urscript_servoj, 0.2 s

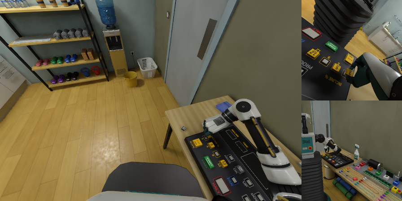R joints 8 47 113 91 -109 -77, 332 -309 89, 0 0 -100, -33 94 0, 9, tips 16 29 124, 16 61 125, 7 45 62, -10 43 56, -22 42 51. Torso joints 399. Base. Camera 75 -1 649, 67 4 -75, 5 -100 0
servoj([0.1419, 0.8289, 1.9730, 1.5967, -1.8959, -1.3394])
rq_move(231)
set_thumb([0.016, 0.029, 0.124])
set_index([0.016, 0.061, 0.125])
set_middle([0.007, 0.045, 0.062])
set_ring([-0.010, 0.043, 0.056])
set_little([-0.022, 0.042, 0.051])
set_torso([0.399])
set_base([0.000, 0.000, 0.0000])

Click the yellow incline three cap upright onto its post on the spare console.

servoj([0.1293, 0.8105, 1.9528, 1.5748, -1.8857, -1.3618])
rq_move(255)
set_thumb([0.017, 0.041, 0.121])
set_index([0.017, 0.050, 0.122])
set_little([-0.021, 0.042, 0.051])
set_base([0.000, 0.000, 0.0003])
